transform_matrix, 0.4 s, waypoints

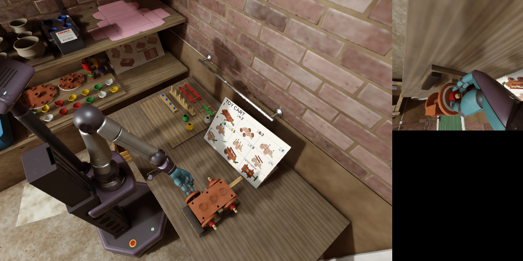R 335 -321 894, 2 -100 0, 47 1 -88, 19, tips 15 28 124, 24 62 126, 6 62 125, -10 43 56, -22 41 51. Base. Camera 169 -610 1865, 34 48 -81, 81 -58 -1
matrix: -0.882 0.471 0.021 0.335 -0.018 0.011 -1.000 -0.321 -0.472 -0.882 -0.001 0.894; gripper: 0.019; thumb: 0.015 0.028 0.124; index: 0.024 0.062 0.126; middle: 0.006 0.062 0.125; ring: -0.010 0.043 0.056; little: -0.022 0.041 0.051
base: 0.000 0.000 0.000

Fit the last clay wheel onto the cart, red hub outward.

matrix: -0.881 0.473 0.013 0.335 -0.007 0.015 -1.000 -0.333 -0.473 -0.881 -0.010 0.893; gripper: 0.005; thumb: 0.018 0.056 0.114; index: 0.021 0.048 0.121; middle: 0.005 0.050 0.120; ring: -0.010 0.043 0.055; little: -0.021 0.041 0.051
base: 0.000 -0.001 0.000
